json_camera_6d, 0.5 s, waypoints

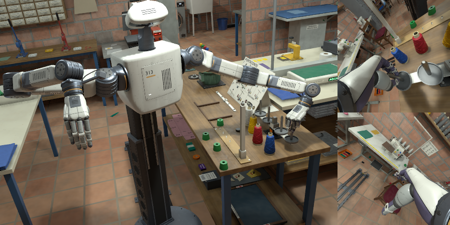R -270 77 1045, 9 89 44, 27 40 -88, 96, tips 15 -12 123, 21 106 124, 4 106 125, -13 107 122, -28 104 102. L 637 89 1637, 10 89 44, 88 -28 39, 4, tips 16 -35 124, 24 -54 125, 6 -54 125, -10 -43 56, -22 -41 51. Base. Camera 976, -10 -89 -44
{"right": {"position": [-0.270, 0.077, 1.045], "rotation": [0.959, -0.198, 0.202, 0.268, 0.400, -0.876], "gripper": 0.096, "thumb": [0.015, -0.012, 0.123], "index": [0.021, 0.106, 0.124], "middle": [0.004, 0.106, 0.125], "ring": [-0.013, 0.107, 0.122], "little": [-0.028, 0.104, 0.102]}, "left": {"position": [0.637, 0.089, 1.637], "rotation": [-0.469, -0.345, 0.813, 0.878, -0.284, 0.386], "gripper": 0.004, "thumb": [0.016, -0.035, 0.124], "index": [0.024, -0.054, 0.125], "middle": [0.006, -0.054, 0.125], "ring": [-0.010, -0.043, 0.056], "little": [-0.022, -0.041, 0.051]}, "base": [0.000, 0.000, 0.000]}

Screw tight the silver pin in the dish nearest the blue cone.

{"right": {"position": [-0.270, 0.077, 1.045], "rotation": [0.959, -0.198, 0.202, 0.268, 0.400, -0.876], "gripper": 0.096, "thumb": [0.015, -0.012, 0.123], "index": [0.021, 0.106, 0.124], "middle": [0.004, 0.106, 0.125], "ring": [-0.013, 0.107, 0.122], "little": [-0.028, 0.104, 0.102]}, "left": {"position": [0.637, 0.090, 1.636], "rotation": [-0.721, -0.237, 0.651, 0.686, -0.378, 0.622], "gripper": 0.014, "thumb": [0.016, -0.030, 0.124], "index": [0.024, -0.059, 0.125], "middle": [0.006, -0.059, 0.125], "ring": [-0.010, -0.043, 0.056], "little": [-0.021, -0.041, 0.051]}, "base": [0.000, 0.000, 0.000]}
